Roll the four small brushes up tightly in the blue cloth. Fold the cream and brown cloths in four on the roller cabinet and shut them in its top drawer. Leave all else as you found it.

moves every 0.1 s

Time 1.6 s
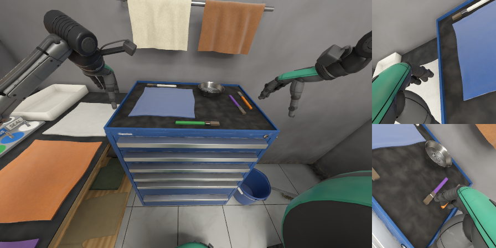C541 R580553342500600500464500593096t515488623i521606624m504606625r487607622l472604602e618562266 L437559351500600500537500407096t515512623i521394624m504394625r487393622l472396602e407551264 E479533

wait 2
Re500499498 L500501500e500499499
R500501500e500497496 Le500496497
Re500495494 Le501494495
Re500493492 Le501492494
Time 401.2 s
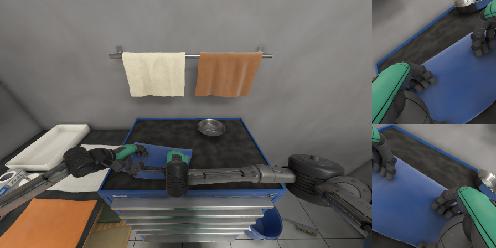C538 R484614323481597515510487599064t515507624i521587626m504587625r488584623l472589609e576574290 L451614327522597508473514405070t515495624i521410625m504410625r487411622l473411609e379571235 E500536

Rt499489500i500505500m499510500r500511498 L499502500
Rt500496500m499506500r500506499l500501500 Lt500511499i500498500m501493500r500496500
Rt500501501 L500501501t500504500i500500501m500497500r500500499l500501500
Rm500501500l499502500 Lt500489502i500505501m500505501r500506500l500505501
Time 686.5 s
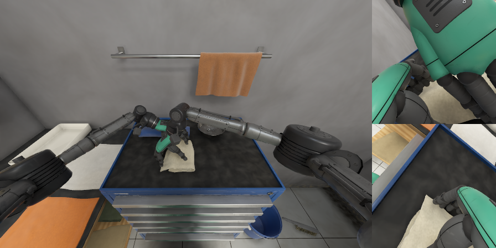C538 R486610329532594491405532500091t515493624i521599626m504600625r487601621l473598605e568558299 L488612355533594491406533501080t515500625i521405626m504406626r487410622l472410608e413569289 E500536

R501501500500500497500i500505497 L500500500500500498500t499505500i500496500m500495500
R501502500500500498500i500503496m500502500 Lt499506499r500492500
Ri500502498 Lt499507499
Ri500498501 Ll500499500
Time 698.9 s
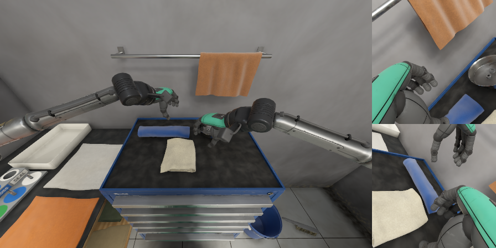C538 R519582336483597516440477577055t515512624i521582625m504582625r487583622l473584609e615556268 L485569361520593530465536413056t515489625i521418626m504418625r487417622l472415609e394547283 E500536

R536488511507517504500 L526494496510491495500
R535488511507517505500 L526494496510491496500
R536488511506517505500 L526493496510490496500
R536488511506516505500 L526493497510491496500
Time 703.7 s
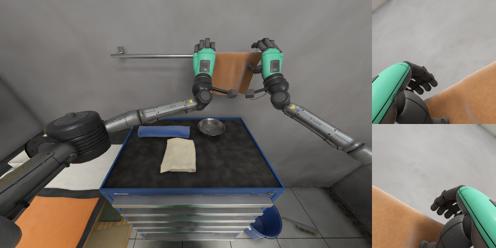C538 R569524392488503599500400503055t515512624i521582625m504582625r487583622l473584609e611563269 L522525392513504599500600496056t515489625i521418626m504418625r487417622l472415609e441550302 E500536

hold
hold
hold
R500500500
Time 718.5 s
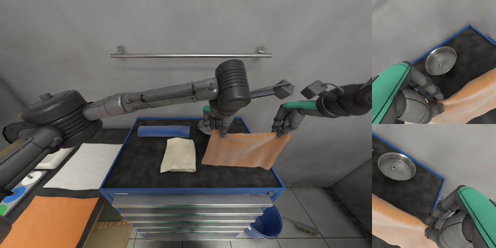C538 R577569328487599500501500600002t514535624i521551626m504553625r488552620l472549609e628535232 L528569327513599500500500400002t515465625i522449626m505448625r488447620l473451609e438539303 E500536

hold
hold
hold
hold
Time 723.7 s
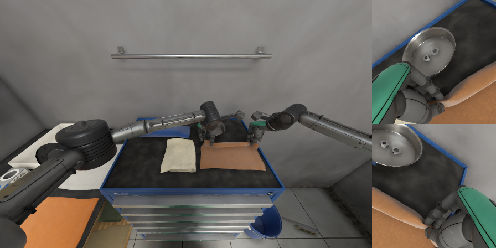C538 R577607354488598486500514599001t514535624i521551626m504553625r488552620l472549609e620552259 L528607353512598487499487401002t515465625i522449626m505448625r488447620l473451609e443555301 E500536

R500509510499501500500 L499511510498500500500
R499508509499500500500 L500508509498500500500
R500509508498500500500 L500508507
R500507507 L500507506499500500500
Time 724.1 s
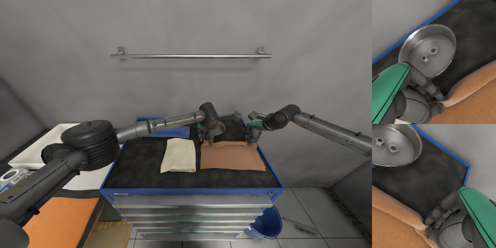C538 R577611358488598484500516599001t514535624i521551626m504553625r488552620l472549609e618554263 L528611357512598484499484401002t515465625i522449626m505448625r488447620l473451609e446555301 E500536

R500506506499500500500 L499506506
R500506505 L500506505499500500500
R500505504499500499500 L500505505
R500504503 Lt502474490m500505498
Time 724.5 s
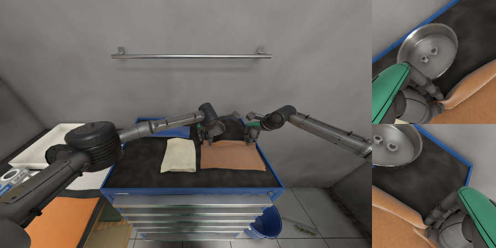C538 R577613360488598483500517599001t514535624i521551626m504553625r488552620l472549609e616556266 L528612359512598484499484401001t515465625i522448626m505449624r488447620l473451609e447556301 E500536

hold
hold
L500504502
Li498513495
hold
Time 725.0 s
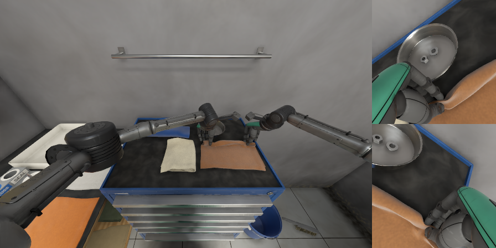C538 R577613360489598483500517599001t514535624i521551626m504553625r488552620l472549609e616556267 L528612359512598484499484401001t515465625i522449626m504450625r488447620l473451609e447556301 E500536

L499504502498500500500
R501501502 Lt502473490
hold
R501501502
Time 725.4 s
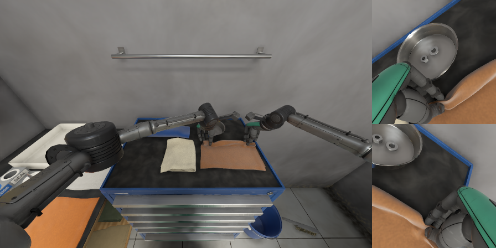C538 R577613360489598483500517599001t514535624i521551626m504553625r488552620l472549609e616556267 L528612359512598484499484401001t516465626i523449626m504450625r488447620l473451609e447556301 E500536

hold
R500501502
Li497513494
L500503501499500500500
R500500500501500501500 L500503501500500500500
R500500500502500501500 L500503501501500500500
R501500499503500500500 L500502500502500500500
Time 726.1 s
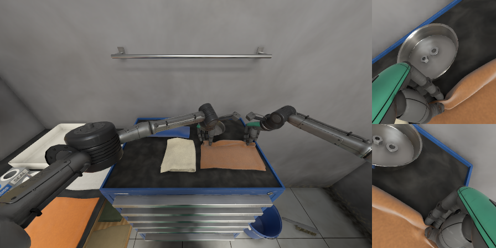C538 R577613360488598485500516599001t514535624i521551626m504553625r488552620l472549609e616556266 L528613359512598485500485401001t515465625i522448626m504449625r488447620l473451609e447557301 E500536

R500500499503500500500 L500502500502500500500
R500500499 L500501499502500500500
R500499499502500500500 L499501499502500501500
R500499499503500500500 L499500499502500501500m500506497
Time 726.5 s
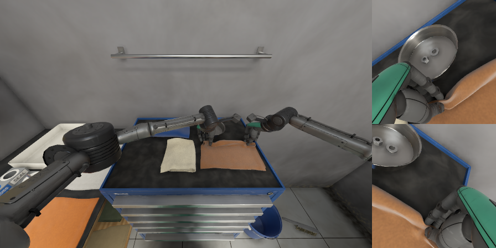C538 R577613360488599488500512599001t514535624i521551626m504553625r488552620l472549609e617555264 L528613358512599488500488401001t515464625i522448626m504448625r488447620l473451609e446557301 E500536

R500499499 L499500499503500500500
R500499499503500501500 L500499499503500500500
R500498498 L500500498502500500500
R500499498503500500500 L500499499502500500500t502477491i498512495m501505497r500499501
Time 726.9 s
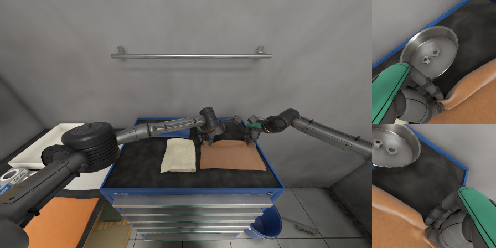C538 R577613359487599492500508600001t514536624i521551626m504553625r488552620l472549609e618555262 L528612358512599492500492400001t515464625i522448626m504448625r488447620l473451609e445557301 E500536

R500499499 L499500499503500500500t501483495i498509497m500503499
R500499499503500500500 L500499499503501500500t501485495i498508497r499499501
R500499499503500500500 L500499498503501500500
R500499498503500500500 L500499499503500500500
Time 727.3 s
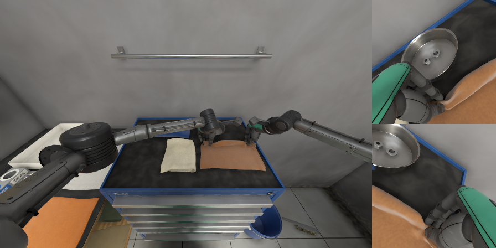C538 R577612359488599496500504600001t514536624i521551626m504553625r488552620l472549609e619555260 L528612358512599496499496400002t515466626i521450626m503448625r487446621l473451609e444557301 E500536

R500499498502500500500 L500500499t501484495r500501500
R500499498502500500500 L500500499502500500500
R500499499503500500500 L500499498503500500500
R499499499503500501500 L500499498503500500500
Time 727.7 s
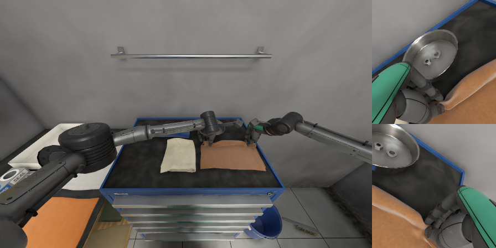C538 R577612358488599499500501600001t514536624i521551626m504553625r488552620l472549609e620554258 L528612357512599499499499400002t515466626i521450625m503448625r487447621l473451609e443557300 E500536

R499499498502500501500 L500499499503500500500r500501500
R500499498502500500500 L500499499503500500500
R500498499503500500500 L500499499
R500499499503500500500 L500499498502500500500r500501500
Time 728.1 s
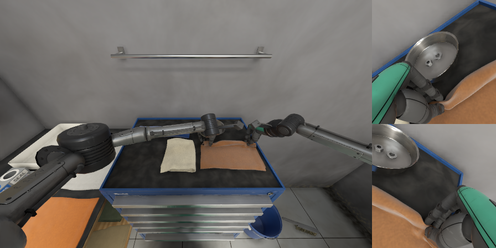C538 R577612358487599503500497600001t514536624i521552626m504553625r488552620l472549609e621554257 L528612357512599503500503400002t515466626i521450625m503448625r487448621l473451609e442557300 E500536

R500499499 L500500498502500500500
R500499499501500500500 L500500499
Lr500501500
R500500500
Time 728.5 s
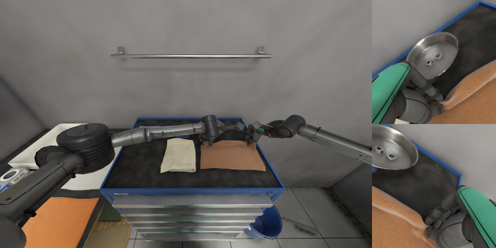C538 R577611358487599505500495600001t514536624i521552626m504553625r488552620l472549609e621554256 L528612357512599505500505400002t515466626i521450626m503448625r487449621l473451609e442557300 E500536

hold
Lr500501500
hold
R500499499
R499499498 Lr500501500
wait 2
Lr500501500
hold
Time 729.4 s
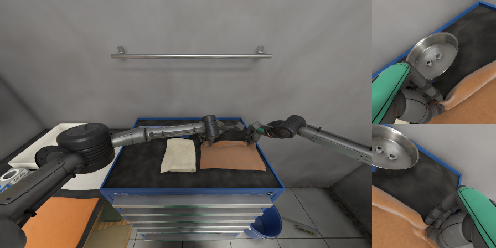C538 R577611357487599505500495600001t514536624i521552626m504553625r488552620l472549609e622553256 L528612357512599505500505400002t515466626i521450626m503448625r487451621l473451609e442557300 E500536

Rm500493497
Rt503515494i499494497m500498498r500504501l499505501 Lt501489497i500499500m501499499r500496500l499496501
Rt502501499i500507500m500507500r500509501l499510501 Lt500500498i500491500m501491500r500487501l498488501
Rt501492500i500513500m500513500r500513501l499517501 Lt500507499i500486500m501489500r500483500l499482500
Rt501489501i499515501m500513500r500511500l501516499 Lt500509499i500485500m500488500l500486499
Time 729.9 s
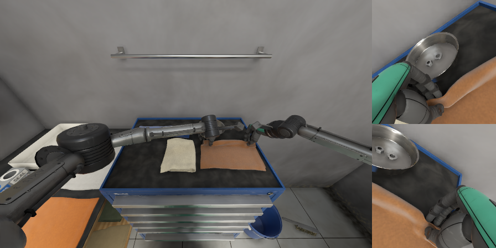C538 R577611357487599505500495600013t515533624i521560626m504562625r488562622l471562610e622553256 L528612357512599505500505400014t515468624i521440626m504439625r487438622l471437610e442557300 E500536

Rt501489501i499512499r500508500 Lt500509500i500488499m500491500r500492500l501493499
Rt500495500i500505499m500503500l501505499 Lt500504500i500495500l501495500
Ri500500499 Lt500501500m500498500r500498500l501497500
hold
hold
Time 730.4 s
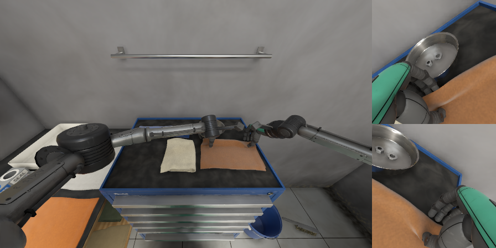C538 R577611357487599505500495600026t515526624i521567625m504568625r488568621l472570609e622553256 L528612357512599505500505400027t515474624i521432626m504432625r487432622l473430609e442557300 E500536

hold
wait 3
R500497500 L500497499
R500495499 L500494499
R500493499 L499493499
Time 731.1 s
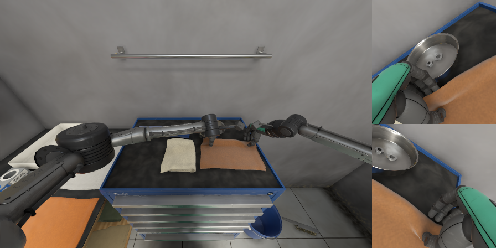C538 R577610357487599505501495600026t515526624i521567625m504568625r488568621l472570609e622553256 L528610357512599505500505400027t515474624i521432626m504432625r487432622l473430609e442557300 E500536

R500493499 L499493499
R500493499 L500493499e498494501
R500493499 L500493499
R500493499 L500493498
